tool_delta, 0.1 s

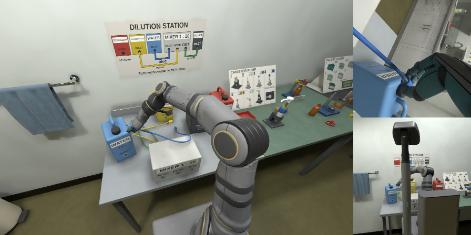R -188 418 423, -60 69 41, -41 17 -89, 12, tips 13 25 104, 21 48 106, 6 52 105. Base. Camera 658, 0 65 76, 100 0 0

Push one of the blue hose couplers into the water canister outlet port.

R528558538515512505488t503519493i497486494m499495498 B500500500
